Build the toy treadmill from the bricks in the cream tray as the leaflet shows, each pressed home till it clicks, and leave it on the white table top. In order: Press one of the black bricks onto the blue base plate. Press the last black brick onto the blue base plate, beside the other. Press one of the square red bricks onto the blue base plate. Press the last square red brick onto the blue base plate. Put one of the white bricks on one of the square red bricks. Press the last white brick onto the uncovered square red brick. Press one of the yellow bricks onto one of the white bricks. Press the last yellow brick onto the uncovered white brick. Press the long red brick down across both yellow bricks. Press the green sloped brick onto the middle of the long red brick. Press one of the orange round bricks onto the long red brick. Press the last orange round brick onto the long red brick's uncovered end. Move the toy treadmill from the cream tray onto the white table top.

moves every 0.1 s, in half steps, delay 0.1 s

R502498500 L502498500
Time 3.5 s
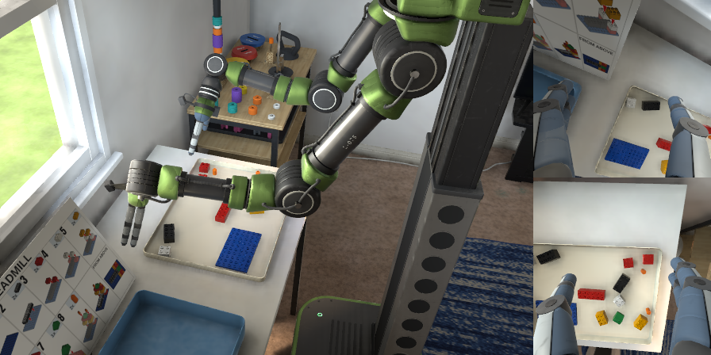C539 R453742597475597501512502599126t500425646i512574647m488574647e553693592 L422740499471596506494492599126t500575645i512426647m488426647e525690475

R508494502500500502500 L517498490
R515486506501500504500 L541498475
R526476510502500507500 L570500457500498500500
R536466515502500511500 L594498444502496500500
R543460519503502513500 L608498436
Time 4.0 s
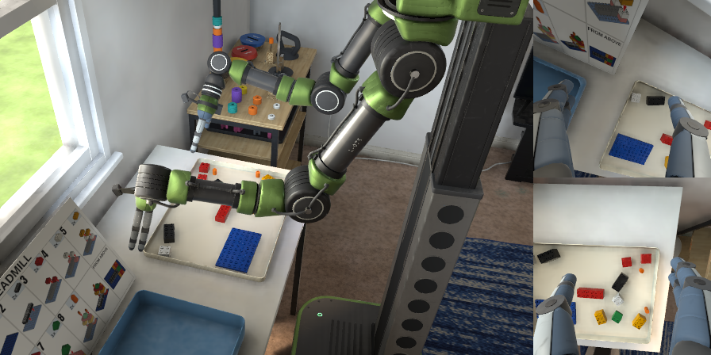C539 R456739598472596502512502599126t500425646i512574647m488574647e557695591 L431740493471596506493491599126t500575645i512426647m488426647e535694473

R546456521502502517500 L613498433502496500500
R546454523504502519500 L613500433500496498500
R546456523505502522500 L611502432500494498500
R546458523505502524500 L609502432500494498500
R544458521505502524500 L611500432500494498500
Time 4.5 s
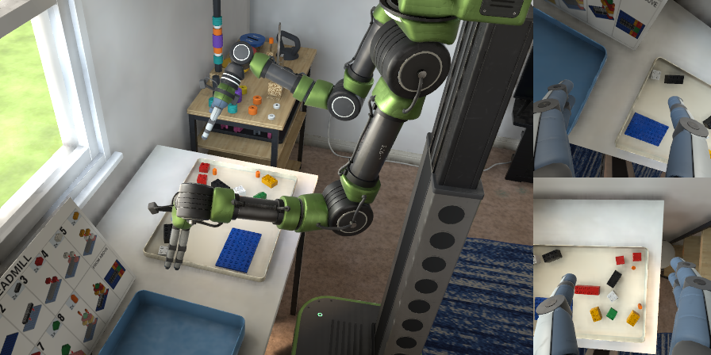C539 R466729603458590505513501599126t500425646i512574647m488574647e571699589 L456740477471596507489490599126t500575645i512426647m488426647e558700471

R544458521505502524500 L611498432500494498500
R544458521505502524500 L611500432502494499500
R544460521505502524500 L611500432500492502500
R544460521505502524500 L613502433496492509500
R544460521505502524500 L613500433489490518500
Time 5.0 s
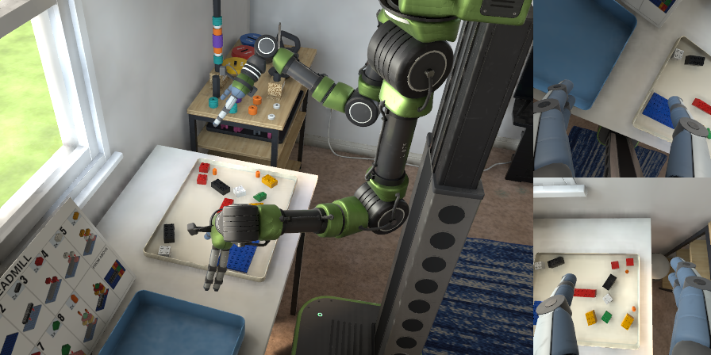C539 R475720608442581508515500599126t500425646i512574647m488574647e584701585 L480740462469595506484489598126t500575645i512426647m488426647e578701477

R544458521505502524500 L613502433483488527500
R546456523505502524500 L596500445484488525500
R548456524503502521500 L561500468488492516500
R537464519502500517500
R520480509502500509500
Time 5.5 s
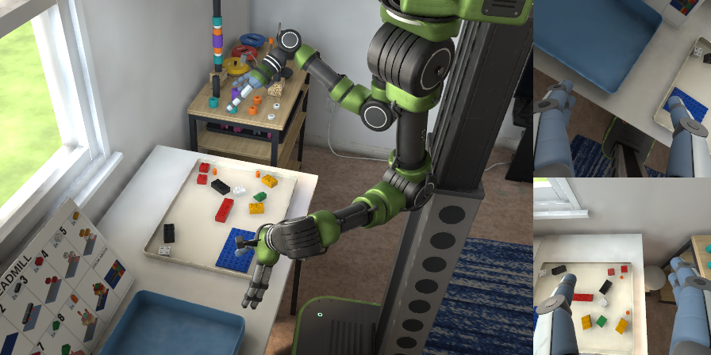C539 R484710613429570511516500599126t500425646i512574647m488574647e594701579 L497740452455589495479495598126t500575645i512426647m488426647e592697491

hold
hold
hold
hold
hold
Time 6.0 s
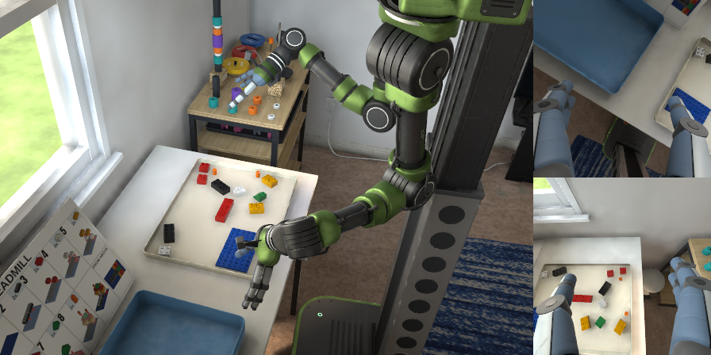C539 R485710613428569511516500599126t500425646i512574647m488574647e594701579 L496740452456590495479495598126t500575645i512426647m488426647e593697491

hold
R504498501 L504500499
hold
R504498499
L502498500500500502500
hold
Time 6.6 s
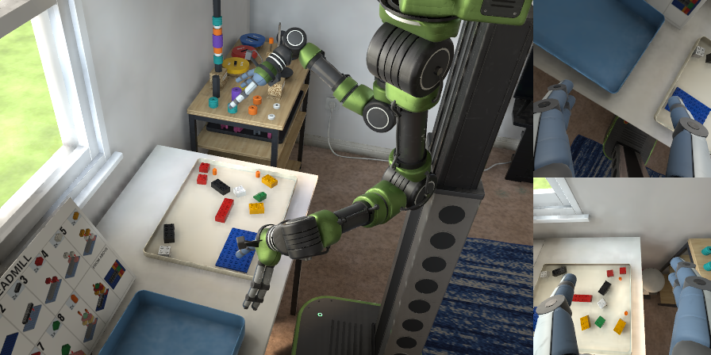C539 R485709613428569511516500599126t500425646i512574647m488574647e595701579 L497740452456589495479495598126t500575645i512426647m488426647e593697491

hold
B500500499
B500500494
B500499485
B499498475
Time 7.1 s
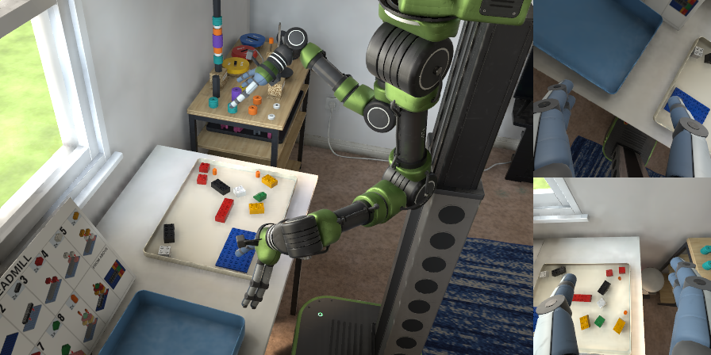C539 R487709616429569513518500598126t500425646i512574647m488574647e596701579 L495740454455589496481495598126t500575645i512426647m488426647e592697492

B499497465
L504498501 B499497455
B498497447
B498496440
B498496434
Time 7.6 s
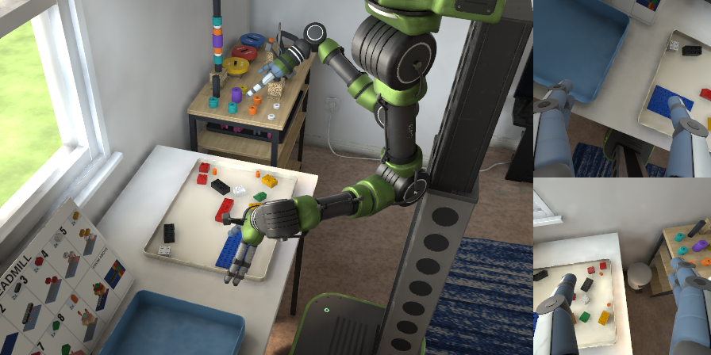C539 R506709636432569525535500594126t500425646i512574647m488574647e606701580 L486740475455589503498495600126t500575645i512426647m488426647e588697495

B498496428
B497495424
B497495421
B497495419
B498495419
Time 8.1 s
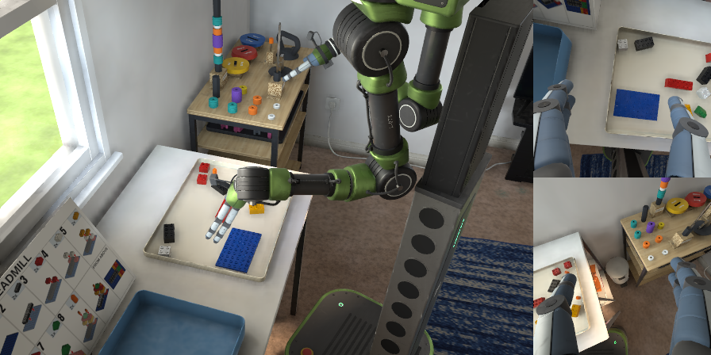C539 R543709660442569543560500580126t500425646i512574647m488574647e624701578 L478740512458589516527495596126t500575645i512426647m488426647e582697501

R502498499 B498495421
B497495423
B497495427
B498496432
B498496438
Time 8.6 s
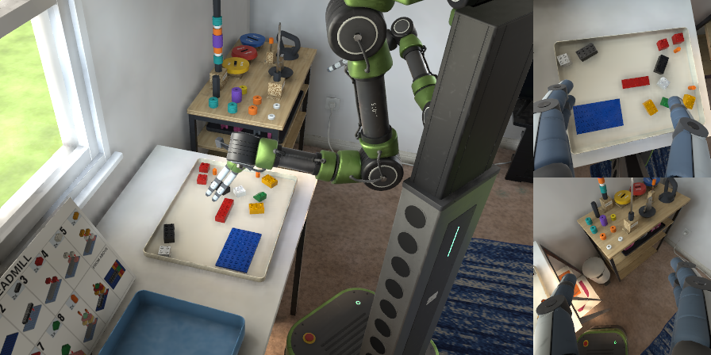C539 R586709673456569558580500560126t500425646i512574647m488574647e640701571 L482740548464589527553496585126t500575645i512426647m488426647e578697510

B498497445
B499497454
B499498463
B499498473
B500499482
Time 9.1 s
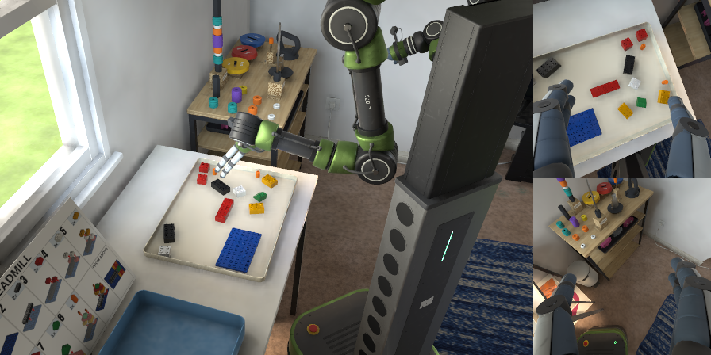C539 R611709674466569564589500546126t500425646i512574647m488574647e648701566 L488740568469589533566496575126t500575645i512426647m488426647e577697515

hold
hold
hold
hold
hold
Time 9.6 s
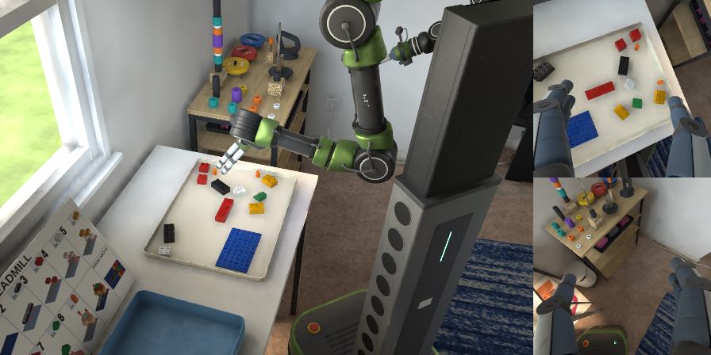C539 R613709674467569565589500545126t500425646i512574647m488574647e649701565 L489740570469589533567495574126t500575645i512426647m488426647e577697515

hold
L488508489500496498500t500492500i500508500m500508500
L474518479499492494500t500488500i500512500m500512500
L453532466498486489500t500488500i500511500m500511500
L435544455496478485500t500489500i500511500m500511500
L424550449495470480500t500489500i500511500m500511500
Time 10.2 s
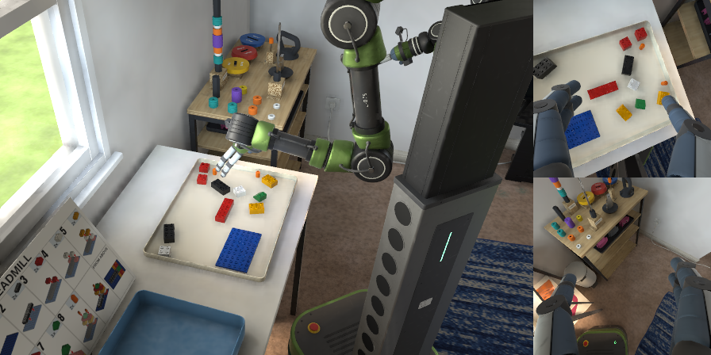C539 R613709674467569565589500545126t500425646i512574647m488574647e649701565 L483744566471591531562493578108t500563646i512438647m488438647e571698519

L421552446494466476500t500489500i500511500m500511500
L424550447494464476500t500489500i500511500m500511500
L428548448491462477500t500497500i500502500m500502500
L432546451489462479500t500488500i500510500m500510500
L433546453489462479500t500500499i500500499m500500499
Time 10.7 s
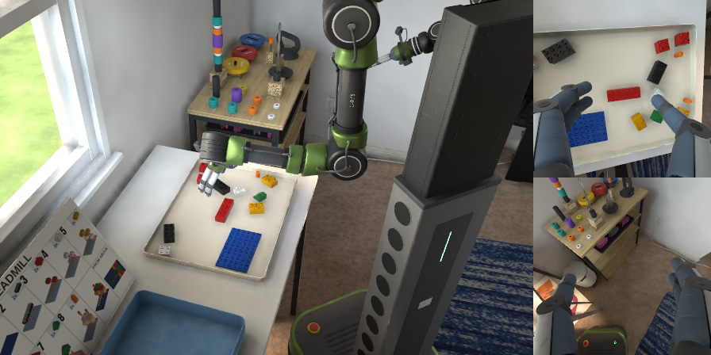C539 R612709674467569565589500545126t500425646i512574647m488574647e648701565 L467755555481596520538488592082t500550646i512451647m488451647e555701523

L433546453488460481500t500489500i500509500m500509500
L431546453488460483500t500502500i500500499m500500499
L430548450488460483500t500501500i500500501m500500501
L426550447487462485500i500498500m500498500
L423552444487462485500
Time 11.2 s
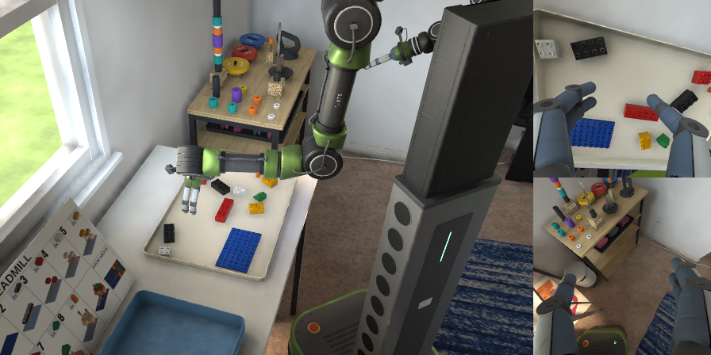C539 R612709674467569565589500545126t500425646i512574647m488574647e649701565 L452766544492599507508493599074t500546646i512455647m488455647e538700523

L423552444487466487500
L433544453488472491500
L449534463491482496500
L471520476494490499500
hold
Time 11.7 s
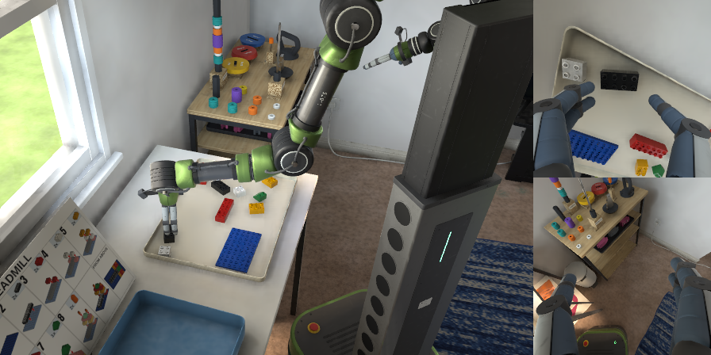C539 R612709674467569565589500545126t500425646i512574647m488574647e648701565 L437777534500600498486502599075t500547646i512455647m488455647e522697521

hold
hold
hold
hold
hold
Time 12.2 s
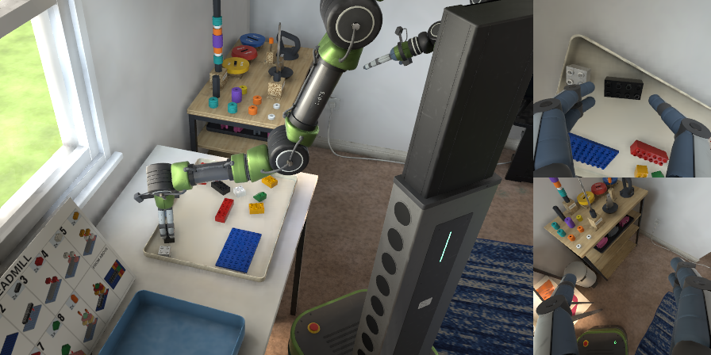C539 R612709674467569565589500545126t500425646i512574647m488574647e649701565 L436777533500600497485503599075t500547646i512455647m488455647e521697521

L502498500
hold
L502498500
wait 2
L502512500
L503524503
L504532501
L502530500
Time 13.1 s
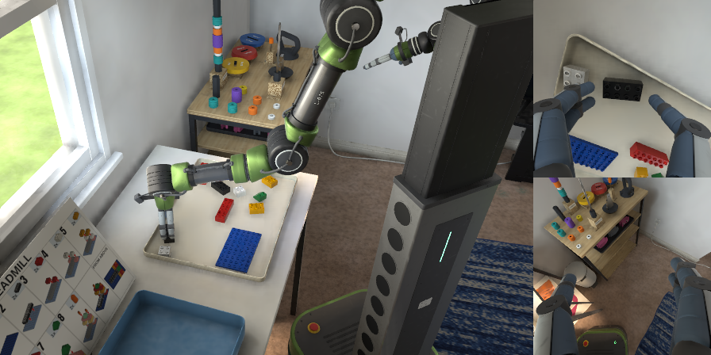C539 R612709674467569565589500545126t500425646i512574647m488574647e648701565 L436780534500600497485503599075t500547646i512455647m488455647e520697521

L502524499
L502518499
L502510499
hold
hold
